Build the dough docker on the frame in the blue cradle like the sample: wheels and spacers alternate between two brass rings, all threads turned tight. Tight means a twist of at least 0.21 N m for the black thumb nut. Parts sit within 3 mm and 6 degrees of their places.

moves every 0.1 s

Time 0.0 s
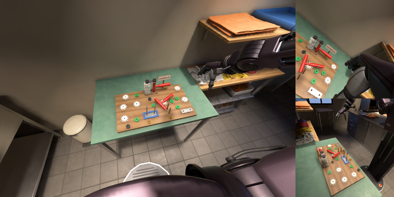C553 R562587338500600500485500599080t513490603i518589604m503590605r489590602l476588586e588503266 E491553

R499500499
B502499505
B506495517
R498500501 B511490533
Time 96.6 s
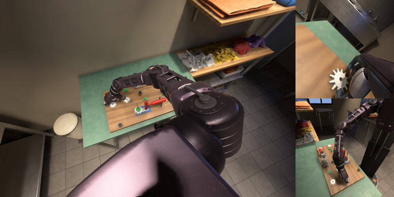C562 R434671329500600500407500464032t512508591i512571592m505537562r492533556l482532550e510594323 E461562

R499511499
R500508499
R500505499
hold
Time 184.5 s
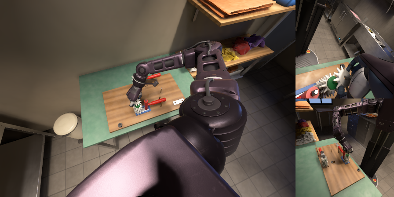C562 R480639316500600500441500419024t513514590i513565591m505537557r492535551l482534546e552571330 E461562

R500501500
hold
R500500499
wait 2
R500501499
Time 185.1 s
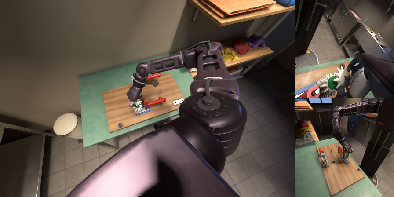C562 R480639316500600500441500419024t513514590i513565591m505537557r492535551l482534546e552571330 E461562

R500503498
R500504498
R500505498
R500505499
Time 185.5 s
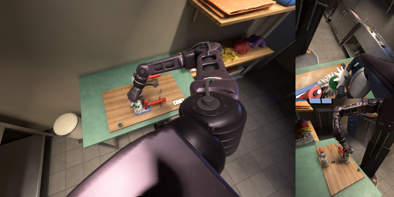C562 R480641316500600500441500419024t513514590i513565591m505537557r492535551l482534546e552572329 E461562

R500505499
R499504499
hold
R499501499
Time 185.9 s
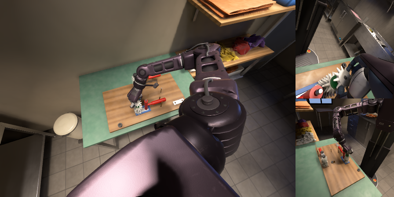C562 R480642316500600500441500419024t513514590i513565591m505537557r492535551l482534546e552572329 E461562

hold
hold
R499505500496500494500
R499510500492500489500
R499513500490500487500
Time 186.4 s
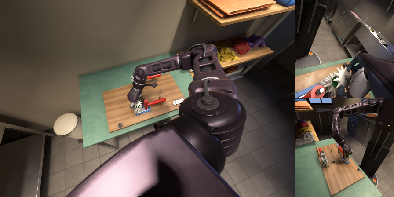C562 R480644316507600495441500419024t513514590i513565591m505537557r492535551l482534546e548574330 E461562

R498513500492500489500m500500501r500499501
R499509499l500499501
R500503499499500497500
R500500499t500501500m500500501
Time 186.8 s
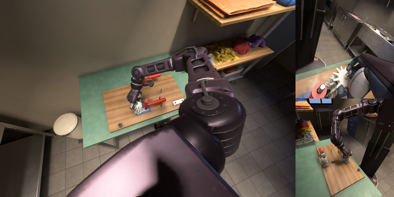C562 R481648316517598488441500419023t513514590i513565591m505537558r492534552l482533547e543577331 E461562

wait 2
Rr499500501
Ri500499500m500500501l500500501
Rt500498500i500502500m500500502r500500502
Rt499495501i499505501m500500503l500500501
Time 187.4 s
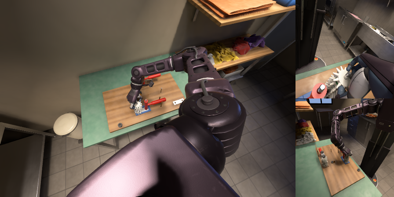C562 R481648316517598488441500419024t513514591i513565591m505537560r491534553l482533548e543577331 E461562

Rt499495501i499505501r500500502l500500501
Rt500496501l500500501
hold
Rl501500501
R500498499
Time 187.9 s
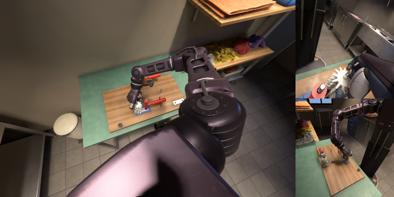C562 R481648316517598488441500419032t513508592i513570592m505537562r492534555l482533550e543577331 E461562

R500495499
R500490499
R499487503501502502500
R498486512503506505500
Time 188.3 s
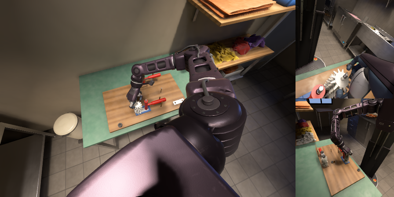C562 R481644317515598488439500420032t513508592i513570592m505537562r492534555l482533550e544576331 E461562

R497493526507511508500
R496504538511517512500e518493496
R495516546514520513500
R495525547516521513500
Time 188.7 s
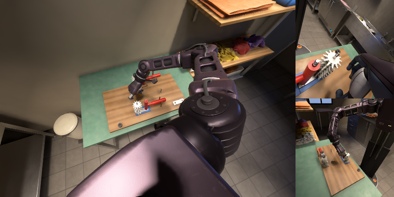C562 R478647332499600501423500436032t513508592i513570592m505537562r492534555l482533550e550573330 E461562

R495533545516520512500
R495539540516518510500
R496539530513514507500
R498534519509509504500
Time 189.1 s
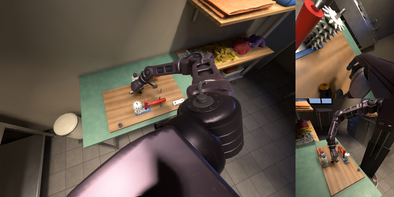C562 R477661347490597520411500454032t513508592i513570592m505537562r492534555l482533550e550580327 E461562

R499525508505505502500
R500513502502502501500
hold
hold
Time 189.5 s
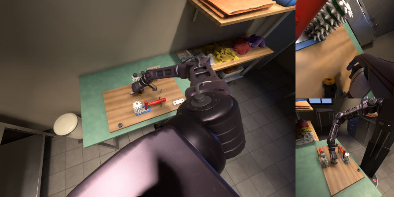C562 R477666349489597523410500457032t513508592i513570592m505537562r492534555l482533550e548584326 E461562

hold
R500504500t501505499i501496499
R500507501
R500510501t500504499
R500510500t500505499i500495500
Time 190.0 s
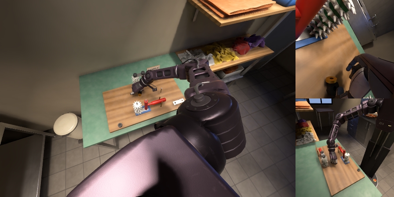C562 R477668350489597523410500457026t513513591i513566591m505537562r492534555l482533550e547586325 E461562

R499508499i500495500
R499506498
R499503497t500502500
R499501496t500498500i500499500
